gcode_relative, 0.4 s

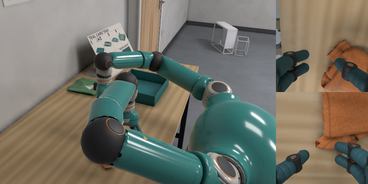R 544 -109 928, 0 -1 -100, 0 100 -1, 39, tips 0 -29 145, 12 28 147, -12 28 147. L 389 81 950, 1 0 -100, 100 1 1, 39, tips 0 29 146, 12 -28 147, -12 -28 147. Base. Camera 157 749 1548, 24 -84 -48, -96 -29 3

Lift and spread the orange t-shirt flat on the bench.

T1 G91 G1 X0.0 Y0.0 Z0.0 A0.0 B0.0 C0.0 S39.0
T2 G91 G1 X0.0 Y0.0 Z0.0 A0.0 B0.0 C0.0 S39.0
M100 (base) 0.3 7.9 0.0
